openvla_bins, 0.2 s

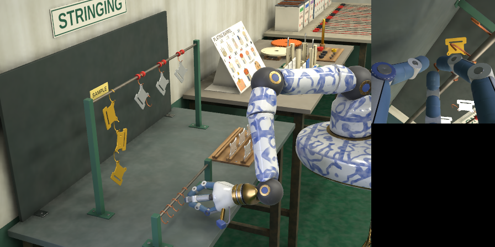R 17 227 1552, -85 16 50, -34 -89 -29, 12, tips 0 -15 146, 12 7 146, -12 7 146. Base. Camera 855, -4 -92 -38

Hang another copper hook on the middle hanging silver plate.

125 129 130 129 128 127 16 128 128 128 128 128 128 128 128 128 128 128 128
